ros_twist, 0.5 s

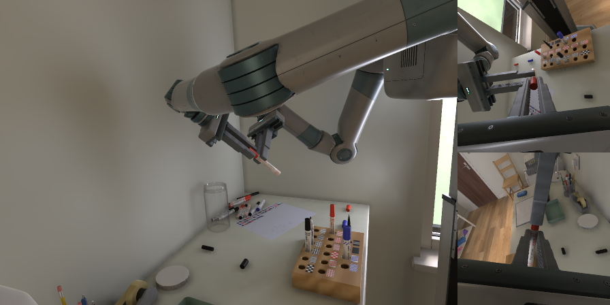R 482 -92 332, 16 82 -55, 74 -47 -48, 15. L 510 -73 357, -66 -33 -68, 16 82 -55, 16. Base. Camera 476 742 530, 12 -97 -21, -99 -11 -8

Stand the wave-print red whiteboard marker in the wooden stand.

right_twist: {linear: {x: -0.002, y: -0.002, z: 0.002}, angular: {x: 0.00, y: 0.00, z: 0.00}}
right_gripper: {position: 0.046}
left_twist: {linear: {x: 0.001, y: 0.002, z: 0.001}, angular: {x: 0.00, y: 0.00, z: 0.00}}
left_gripper: {position: 0.010}
cmd_vel: {linear: {x: 0.000, y: 0.000}, angular: {z: 0.000}}
